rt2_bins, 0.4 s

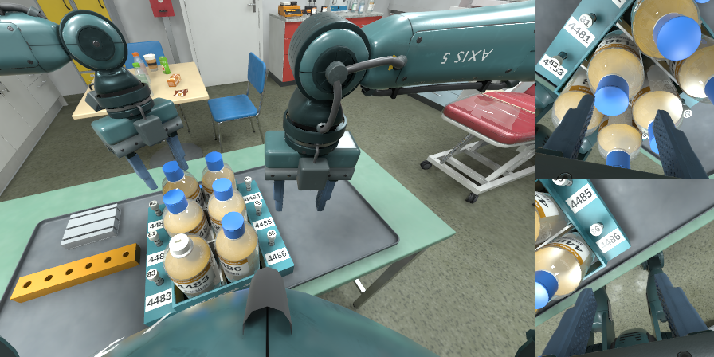R 321 -52 265, 0 0 -100, 1 -100 0, 56. L 396 189 260, -9 -12 -99, 77 -64 1, 56. Base. Head 0 45. Camera 110 0 530, 71 0 -71, 0 -100 0

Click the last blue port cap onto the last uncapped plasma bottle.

0 128 128 128 128 128 128 125 205 143 118 122 135 128 125 128 128 128 128 128
